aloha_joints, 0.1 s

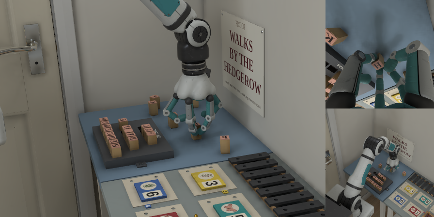R joints -5 45 92 0 42 102, 640 51 32, 0 0 -100, -14 -99 0, 16, tips 0 -24 147, 26 -9 108, 7 10 146, -7 10 146, -26 -8 108. Torso joints 670. Camera 107 -1126 559, 33 88 -34, 93 -37 -6
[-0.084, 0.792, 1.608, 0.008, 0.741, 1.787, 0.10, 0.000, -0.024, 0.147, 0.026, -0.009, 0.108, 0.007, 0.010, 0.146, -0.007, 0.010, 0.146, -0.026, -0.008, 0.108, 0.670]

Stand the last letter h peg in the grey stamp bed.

[-0.084, 0.781, 1.610, 0.008, 0.750, 1.788, 0.01, 0.000, -0.015, 0.143, 0.026, -0.009, 0.108, 0.004, 0.003, 0.142, -0.004, 0.003, 0.142, -0.026, -0.008, 0.109, 0.670]
